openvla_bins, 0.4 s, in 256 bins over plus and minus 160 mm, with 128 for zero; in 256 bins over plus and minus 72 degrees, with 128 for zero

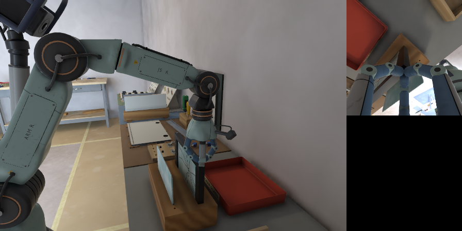R 87 149 647, 1 95 30, -89 15 -43, 3, tips 0 -10 132, 8 4 132, -9 5 133. Base. Camera 1374, -2 -95 -30

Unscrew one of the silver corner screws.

128 128 128 128 117 125 0 128 128 128 127 127 128 130 127 127 128 128 128
